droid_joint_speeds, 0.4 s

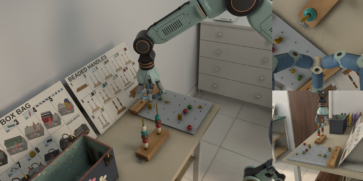R joints -10 33 81 -2 59 11, 551 93 976, -1 0 -100, 100 -2 -1, 15, tips 0 -16 133, 14 7 132, -13 7 133. Torso joints 270. Base. Camera 231 906 1610, 35 -75 -56, -93 -36 -10

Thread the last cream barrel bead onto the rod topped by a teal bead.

[-0.23, -0.29, 0.22, -0.05, 0.07, 0.06, 0.99, 0.000, 0.000, 0.000, 0.000, 0.000, 0.000, 0.000, 0.000, 0.000, 0.000, 0.000, 0.000, 0.000]
